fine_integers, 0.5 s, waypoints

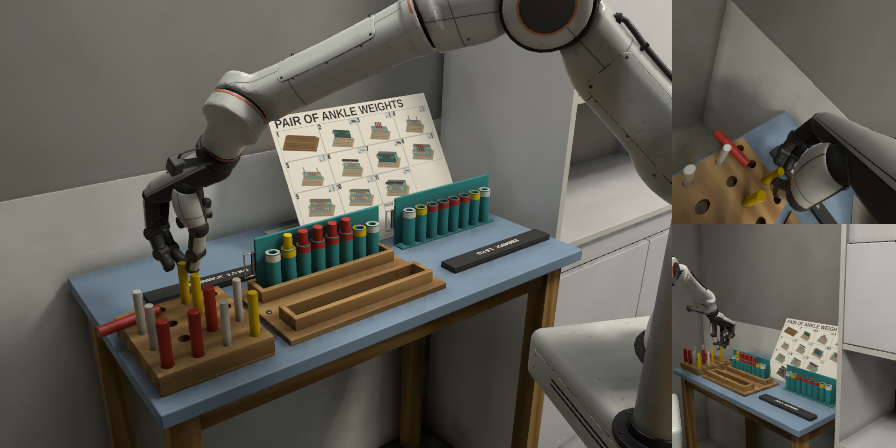R 423 674 912, 0 0 -100, 72 70 0, 20, tips 21 46 176, 34 87 178, 9 87 177, -14 57 94, -30 55 84. Base. Camera -548 593 1357, 91 -16 -38, -18 -98 -1
42296,67372,91200,12237,28923,-68,1961,2106,4649,17609,3403,8742,17827,917,8739,17748,-1422,5710,9371,-3011,5514,8414,0,0,0

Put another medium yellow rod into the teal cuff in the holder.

42297,67297,90708,12235,28922,-55,439,2113,5360,17692,3411,7717,17841,916,7873,17837,-1435,5721,9325,-2958,5522,8415,-101,-12,0
